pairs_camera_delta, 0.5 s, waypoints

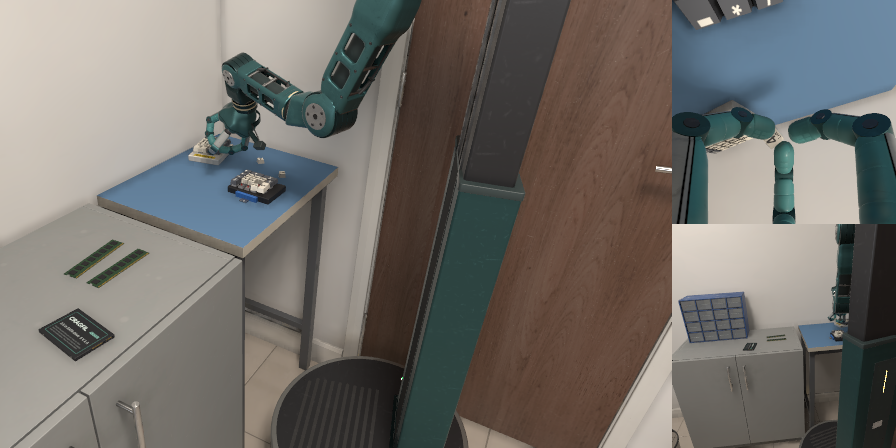R -311 -191 1332, -64 58 51, -73 -26 -63, 15, tips 0 -18 137, 12 7 134, -14 8 137. Base. Camera 632, 9 -85 -52

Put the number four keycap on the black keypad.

position x=+32 y=+48 z=-38 rotation rx=+1.7 ry=-18.4 rz=-34.2 grip=-15 thumb thumb_x=+0 thumb_y=+3 thumb_z=-2 index index_x=+0 index_y=+0 index_z=+0 middle middle_x=+4 middle_y=-3 middle_z=-3 | base forward=+0 left=+0 turn_left=+0.0
